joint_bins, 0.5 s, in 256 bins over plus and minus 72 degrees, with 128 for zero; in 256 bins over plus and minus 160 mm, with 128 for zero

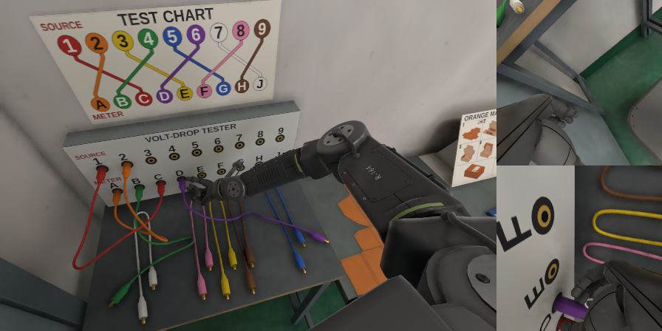R joints 72 31 -120 77 127 12 143, 625 -73 987, 74 67 8, 4 8 -100, 30, tips 12 18 104, 20 60 105, 6 60 105, -9 35 54, -18 33 50. L joints -52 5 0 115 0 -46 0, 124 223 792, -34 6 -94, -94 4 34, 81, tips 13 10 103, 18 -89 104, 3 -90 105, -11 -90 102, -24 -88 86. Torso joints 904. Base. Head -26 47. Camera 124 -34 1574, 61 -30 -73, -43 -90 0

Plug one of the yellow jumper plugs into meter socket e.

103 159 193 143 108 73 79 94 128 128 128 128 128 128 128 128 128 128 127 129 128 128 128 128 128 128 128 128 128 128 255 128 128 128 128 128 128 128 128 128 128 128 128 128 128 128 128 128 128 128 128 128
